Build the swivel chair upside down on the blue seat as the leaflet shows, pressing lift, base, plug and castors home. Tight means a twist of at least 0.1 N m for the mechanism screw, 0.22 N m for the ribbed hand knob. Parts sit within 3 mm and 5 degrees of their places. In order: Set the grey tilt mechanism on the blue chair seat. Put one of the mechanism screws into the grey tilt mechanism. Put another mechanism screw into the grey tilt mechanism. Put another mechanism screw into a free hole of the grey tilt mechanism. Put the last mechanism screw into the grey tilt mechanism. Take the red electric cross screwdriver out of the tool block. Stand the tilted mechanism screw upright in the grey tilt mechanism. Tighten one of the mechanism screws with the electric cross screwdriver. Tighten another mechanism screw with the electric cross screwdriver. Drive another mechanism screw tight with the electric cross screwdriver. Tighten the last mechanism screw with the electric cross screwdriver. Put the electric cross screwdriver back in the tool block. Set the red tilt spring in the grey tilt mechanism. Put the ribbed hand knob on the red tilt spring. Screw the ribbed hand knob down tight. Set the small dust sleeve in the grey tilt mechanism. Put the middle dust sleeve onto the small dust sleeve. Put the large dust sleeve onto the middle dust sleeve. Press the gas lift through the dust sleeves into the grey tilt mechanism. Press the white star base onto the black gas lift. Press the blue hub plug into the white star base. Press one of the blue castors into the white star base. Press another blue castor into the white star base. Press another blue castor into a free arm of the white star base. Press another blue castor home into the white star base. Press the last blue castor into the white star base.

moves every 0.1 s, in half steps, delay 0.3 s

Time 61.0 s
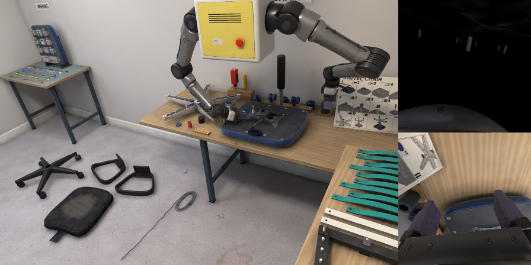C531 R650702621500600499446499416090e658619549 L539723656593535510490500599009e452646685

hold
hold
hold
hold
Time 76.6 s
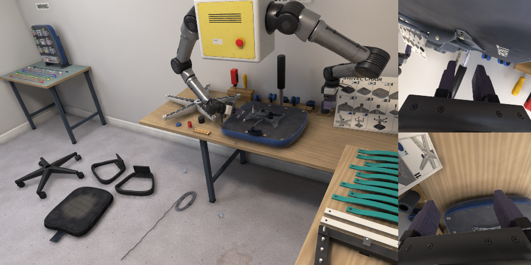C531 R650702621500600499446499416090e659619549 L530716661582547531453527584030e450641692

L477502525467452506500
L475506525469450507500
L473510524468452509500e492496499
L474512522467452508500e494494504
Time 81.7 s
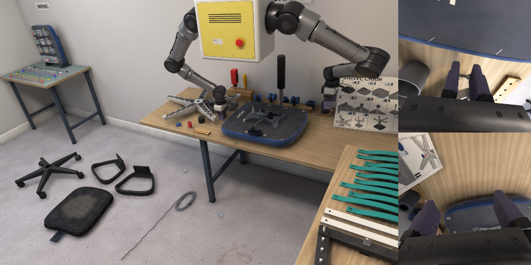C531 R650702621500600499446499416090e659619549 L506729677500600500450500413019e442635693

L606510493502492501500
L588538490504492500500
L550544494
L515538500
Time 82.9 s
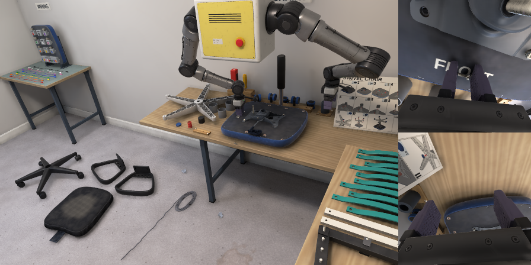C531 R650702621500600499446499416090e659619549 L533731678500600500459500409029e462646692

L500490500
L500482500500496500493
L498482499501480498500
L497486497501462498500
L496492494501450498500e486506481
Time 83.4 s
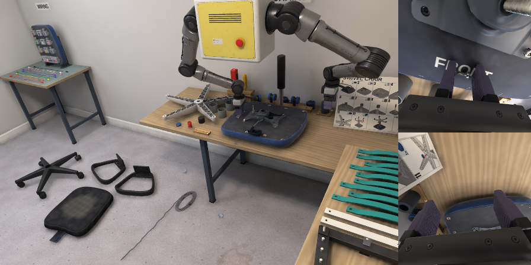C531 R650702621500600499446499416090e659619549 L533729678500600500460500408029e461646692

L497496492501446498500e486508477
L496500494501444496500
L496500494501444496500
L496500494501444498500
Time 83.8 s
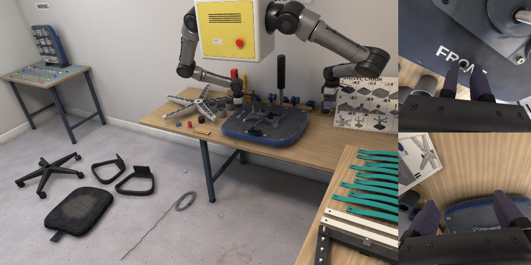C531 R650702621500600499446499416090e659619549 L532727677501600501494501400022e458647688

L498500495501446498500
L496498494501446498500
L494498493503444499500
L496500494503444499500
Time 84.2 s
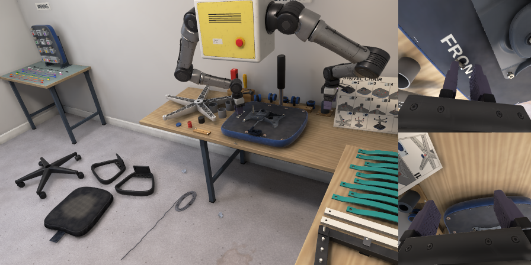C531 R650702621500600499446499416090e658619549 L531727676503600502536501407022e454650681

L498500495501444496500
L496500494501444496500e491510468
L494502493501448498500
L497508497501458498500
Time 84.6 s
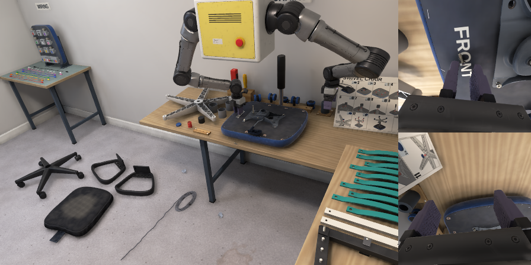C531 R650702621500600499446499416090e658619549 L530726674503600504572501430022e452652672

L499514497501468498500
L499514497501484498500
L500512500500496500500
hold
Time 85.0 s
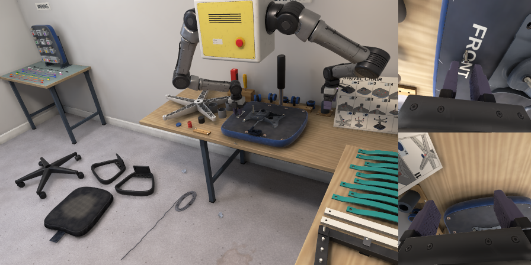C531 R650702621500600499446499416090e659619549 L529728673503600506591500457022e451654666

L500502500
hold
hold
L499502502500498500493
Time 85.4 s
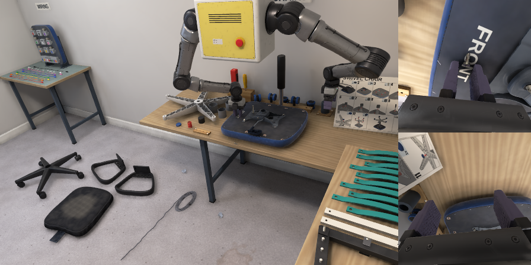C531 R650702621500600499446499416090e659619549 L529730673503600506591500459022e452655665

L501506503500496500500
L502506501500496500500
L502506501500496500500
hold
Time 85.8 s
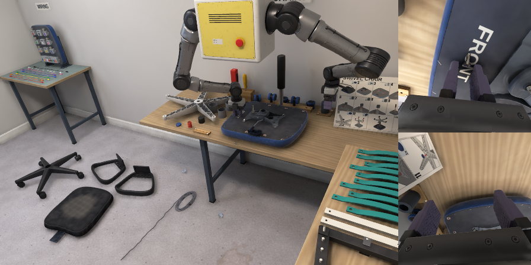C531 R650702621500600499446499416090e659619549 L529730674503600506592500461022e452655665

hold
L500502500503500499494
hold
L500502500500500500497
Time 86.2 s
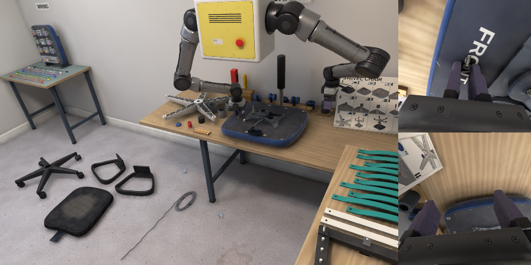C531 R650702621500600499446499416090e659619549 L529731674502600506593500462012e452655664

hold
L500502500500500500497
L500502500500500500497
L500502500500500500497
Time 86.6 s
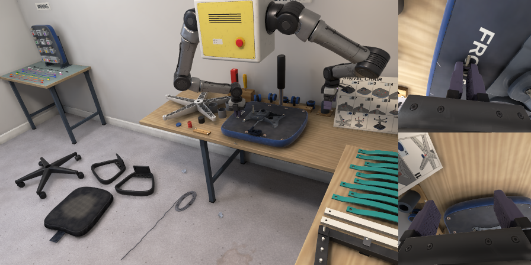C531 R650702621500600499446499416090e659619549 L529731674502600506593500462010e452655664

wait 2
L500486500
L500472500498498499500
L504462501487492495500
L508460501476486490500
L514468501463480490500
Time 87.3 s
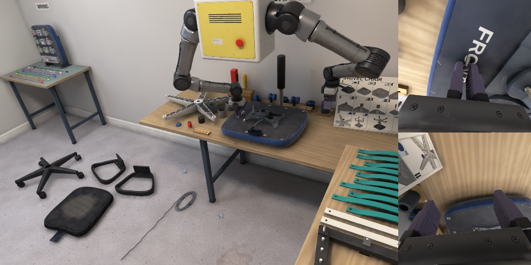C531 R650702621500600499446499416090e659619549 L530727673503600504593499464009e451655665

L517480500454478490500
L520486504452478491500
L522488504451478493500
L526488506450478495500
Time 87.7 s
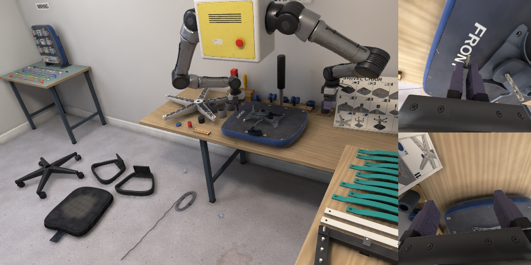C531 R650702621500600499446499416090e659619549 L533721674512596476597483481009e450653667

L527490507449478497500
L529494509448480501500
L529496509447480503500
L530496512449480503500
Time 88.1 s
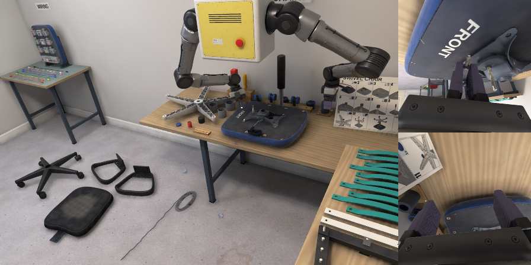C531 R650702621500600499446499416090e659619549 L537719675520583448597478502009e456655670

L528498511451480504500
L529502509450476506500
L529502507454474507500
L524502505465478506500
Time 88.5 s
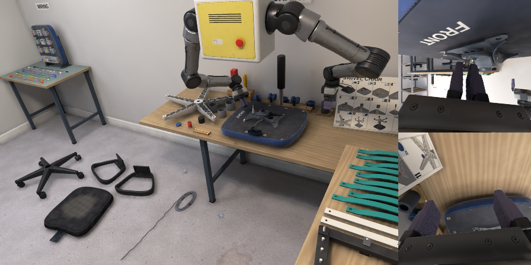C531 R650702621500600499446499416090e659619549 L544718677528558424596486525009e468657672

L516502504475482503500
L507500503
L502500501497498501500
hold
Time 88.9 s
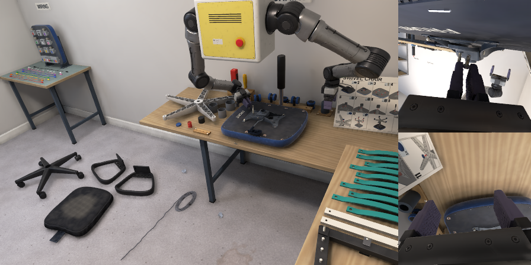C531 R650702621500600499446499416090e659619549 L549718679541536416590500544009e477659672

hold
L512502503
L526506506
L534510507
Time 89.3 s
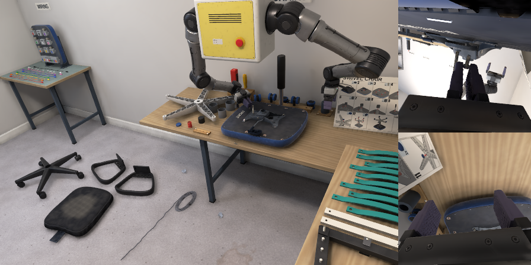C531 R650702621500600499446499416090e659619549 L549719679541536416590500544009e478659672

L529512507
L516514504
L506510502
L500506500
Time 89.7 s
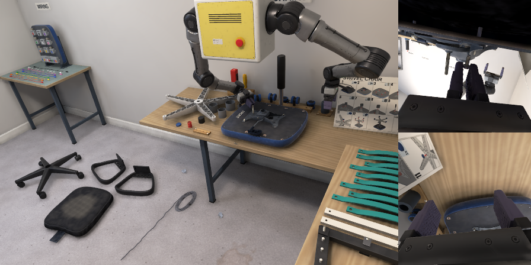C531 R650702621500600499446499416090e659619549 L555720680541536416590500544009e485659674

hold
hold
hold
hold
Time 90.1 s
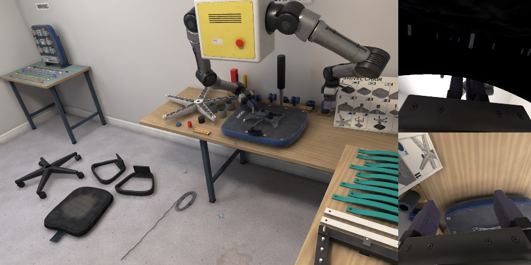C531 R650702621500600499446499416090e659619549 L556722680541536416590500544009e487658675

L500504500
L500508500
L500508500498498499500
L500508500
L500510500
L500510500
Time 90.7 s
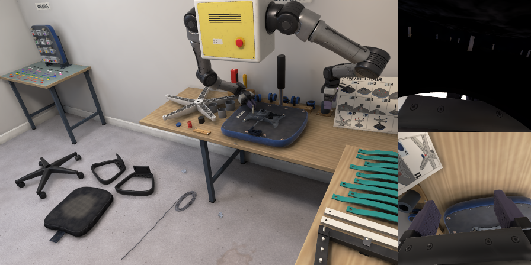C531 R650702621500600499446499416090e659619549 L556723680542535416590500544009e488658675

L500510500
L500510500
L500508500
L501500498
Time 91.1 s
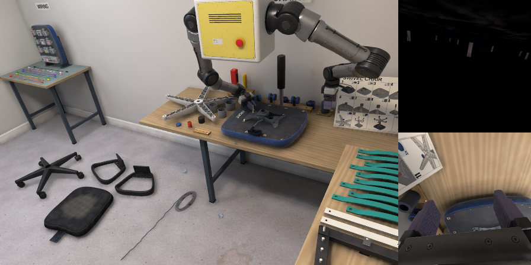C531 R650702621500600499446499416090e659619549 L556725681542535416590500545010e490658675

hold
hold
hold
hold
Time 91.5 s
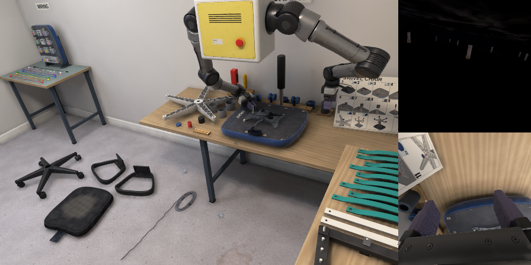C531 R650702621500600499446499416090e659620549 L556726680542535416590500544009e491658675

hold
L500500500500500500510
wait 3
R500500500500500500460
R480500503498492499460 L498488506
R450500506496482500460 L492470514501502498500
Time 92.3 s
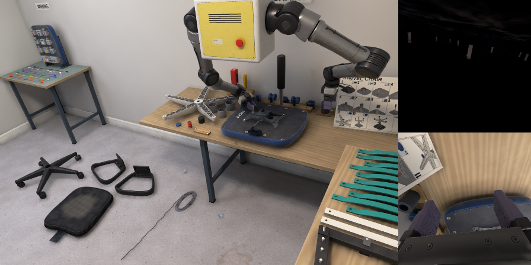C531 R650702621500600499446499416090e659619549 L556726681542535416590500544019e491658675

R418500512493470501500 L478460543516506498500
R396498517490460503460 L470458576536510497500
R387496517488454502460 L463458599548514498500
R387494513490452503460 L462462605553516497500
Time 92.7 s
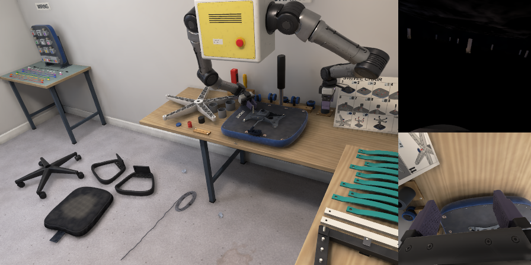C531 R643702622500600497454497411079e657623551 L555721683541536416590499543019e485658677

R385492508490448503460 L464466606555518496500
R387490507490446503468 L465466604557518497500
R389490507490444504500 L463464608557518497500
R392492506490444504500 L463462610555518496500
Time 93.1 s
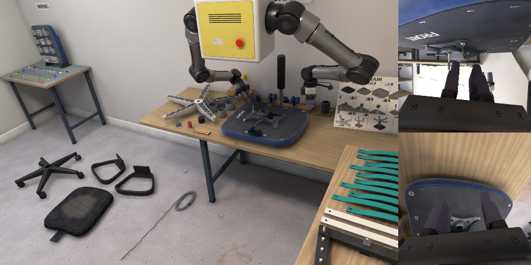C531 R618701625501599490488490401043e652633561 L547713705534564431594483530019e474652687

R396492506491444505500 L468468595547514495500
R401494506491442505500 L479476569536510497500
R404498503493442506500 L489486539522506500500
R408502504495442507500
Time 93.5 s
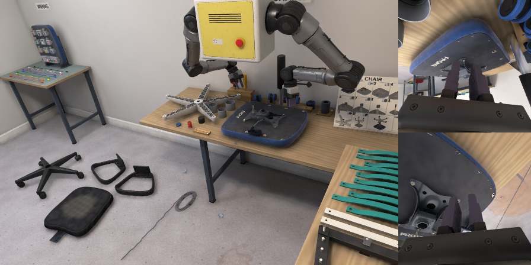C531 R594699627504598483531483406015e644642575 L539704728528587460596472507019e465645695

R412504504495442507500 L499500502
R413508502495442507500 L501502498
R415512503497444507500
R416514501496442509500
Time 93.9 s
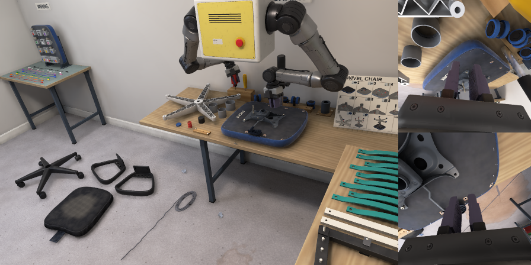C531 R570699628509598481573481434015e634649590 L537702736527592470596471499019e464643697

R418518500497442507500
R423522499499442508500
R423526497501442509500
R425530494501444509500
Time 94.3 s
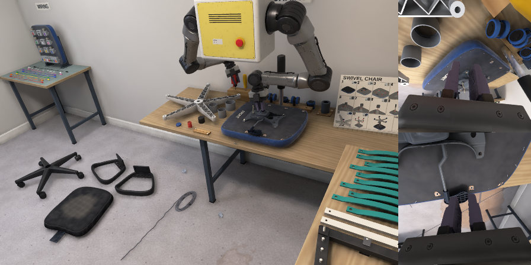C531 R554701628511598483593484468015e621652603 L537702736527592470596471499019e464643697

R428532493501444509500
R431534490501442509500
R434536488501442509500
R435540485503442510500
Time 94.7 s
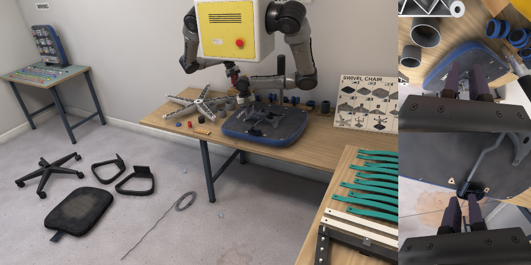C531 R537708627512599488599490511015e609653613 L537702736527592470596471499019e464643697

R440542483503442510500e447502515
R445542482500444511500e448502512
R456534487499452508500e459500512
R470526490498464506500
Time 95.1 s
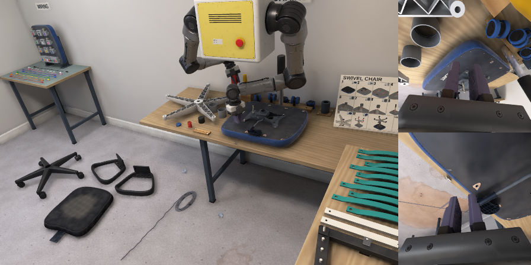C531 R521718624509599495581496558015e596653619 L537702736527592470596471499019e464643697

R483514493499478504500
hold
R500500500
hold
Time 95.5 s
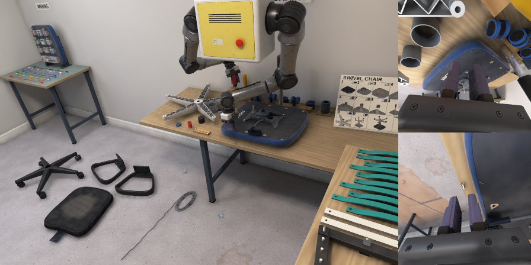C531 R514723622506600496563499578015e589653621 L537702736527592470596471499019e464643697

R500502500
R501514498500502500500
R503530497502504501500
R506546496503508499500
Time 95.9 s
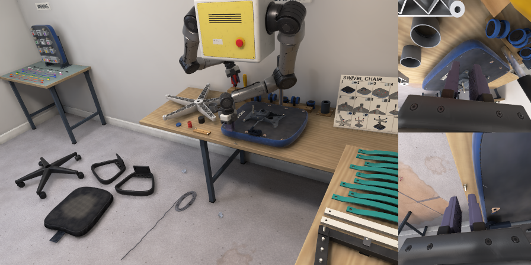C531 R514724621506600496561500579015e589653621 L537702736527592470596471499019e464643697

R508560497503510497500
R505562498503508497500e478516468
R503556499e480518460
R501546498500502500500e481514467
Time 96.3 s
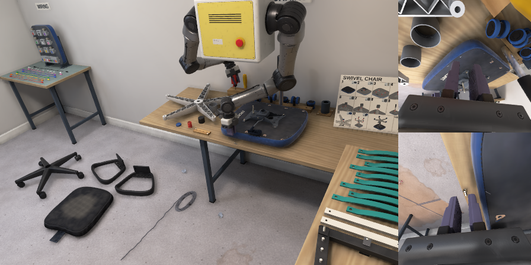C531 R515733621507600497565498576015e587655617 L537702736527592470596471499019e464643697

R501536498
R499524502
R499514502
R500506500
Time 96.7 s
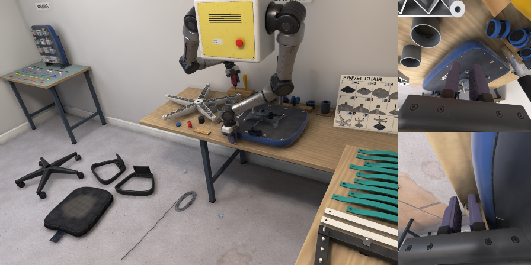C531 R515745620507600497567497574015e582658611 L537702735527592470596471499019e464643697

R500502500500500500494
hold
hold
hold
R500502500500500500496
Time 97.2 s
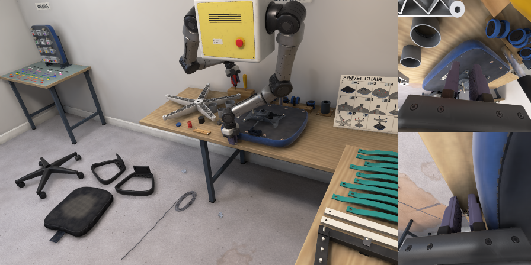C531 R515746621507600497567497574015e581658610 L537702736527592470596471499019e464643697

hold
hold
R502502501500500500497
R502502501500500500497
R502502501501500498497
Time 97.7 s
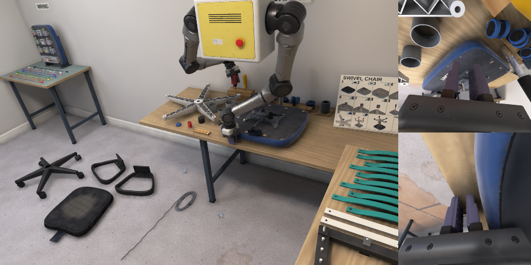C531 R515746620507600497567497574010e581658610 L537702735527592470596471499019e464643697

R502502501503500499497
hold
R502502501500500500500
R502492501
R502478501
R495454502509502504500
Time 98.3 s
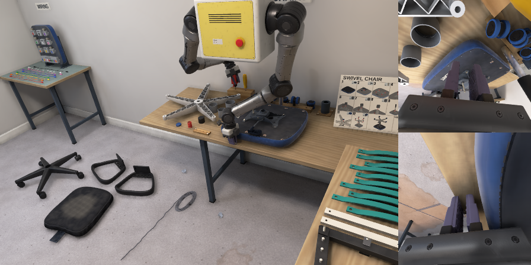C531 R515746620507600498567497574010e581658610 L537702736527592470596471499019e464643697

R488434504520502510500
R488428497531504519500
R488426491539508526500
R500428485540512533500
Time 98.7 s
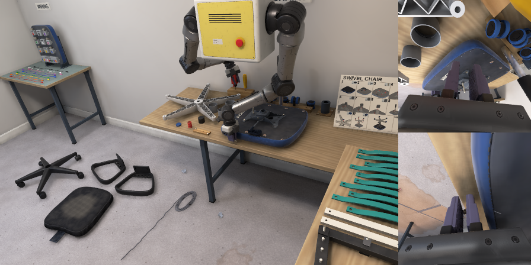C531 R513734621502600508568493573010e587658611 L537702736527592470596471499019e464643697

R512432481541516538500e576506444
R533436483541520538500e585508411
R550440488539522537500e589500406
R570448498540522533500
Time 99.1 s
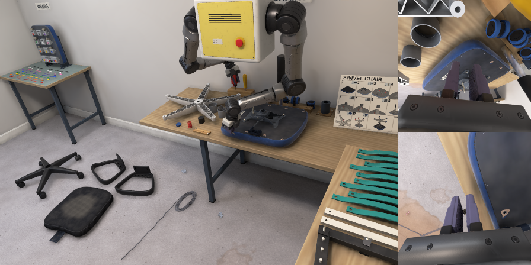C531 R514719618480590539577490563010e601658604 L537702736527592470596471499019e464643697

R587454509543522528500
R600466519543520522500
R606478525542518514500e578466423
R608492532539514511500e567466434
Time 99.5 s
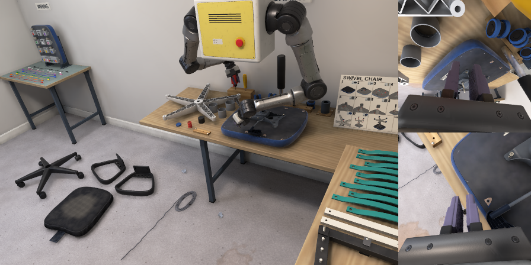C531 R528709618471571564587493548010e621656587 L537702736527592470596471499019e464643697

R607506534536510508500e555466464
R602526536529510509500e542472487
R592544533522510515500e524482499
R568552523512508518500
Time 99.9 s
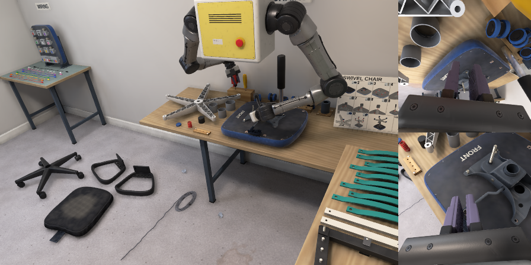C531 R551707624473547584593489536010e636648575 L537702735527591470596471499019e464643697

R542548513501508518500
R519532507497506514500
R506514502
hold
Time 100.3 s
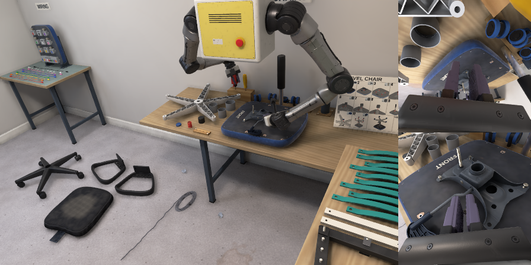C531 R567717629474535590596497529010e639646575 L537702736527592470596471499019e464643697

hold
R515502500
R532504500
R543508500
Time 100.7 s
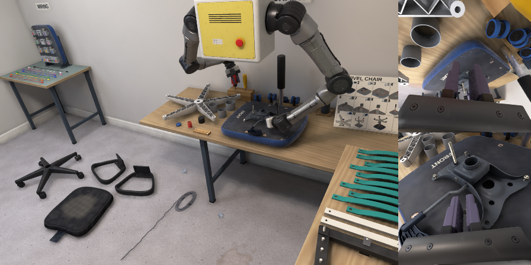C531 R568719630474535590596500528010e638647575 L537702736527592470596471499019e464643697

R542512497
R525514497
R506512500
hold
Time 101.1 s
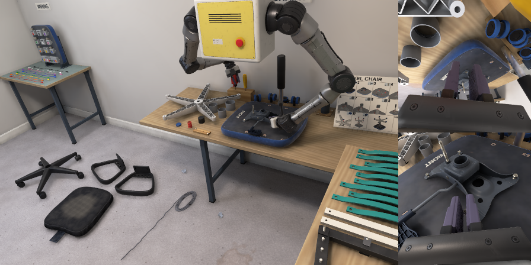C531 R576720629474535590596500528010e642644575 L537702736527592470596471499019e464643697

hold
hold
R501502498
R501504498
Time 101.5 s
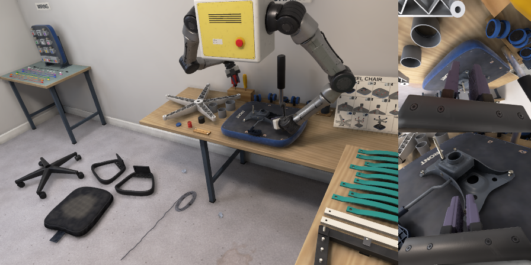C531 R577722630474535590596500528010e641644575 L537702736527592470596471499019e464643697

R500506500
R500508500
R500508500
R500510500
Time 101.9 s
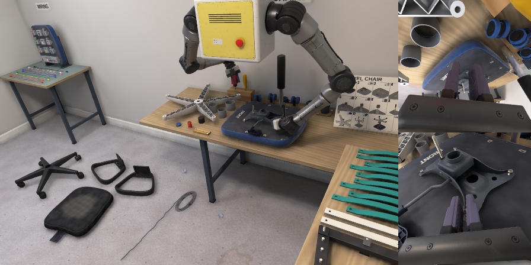C531 R577723629474535590596500528010e641645575 L537702736527592470596471499019e464643697

R500510500
R500500500
hold
hold
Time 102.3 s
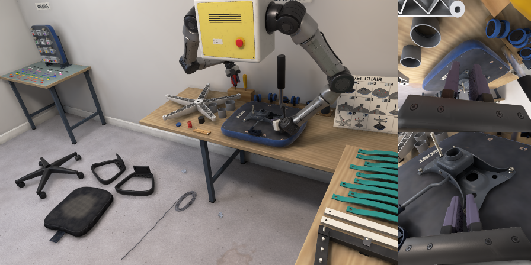C531 R577724630474534590596500528010e640645575 L537702736527592470596471499019e464643697

hold
hold
hold
R501496498501502498500
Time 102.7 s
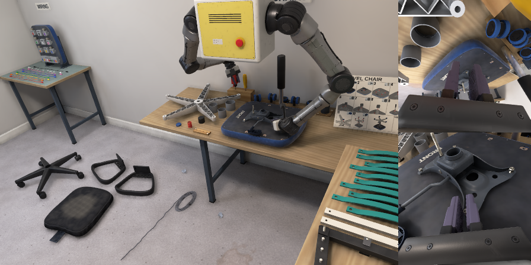C531 R577724630474535590596500528010e640645575 L537702736527592470596471499019e464643697

R501494498
R500496496
R500498496
hold
R500502500
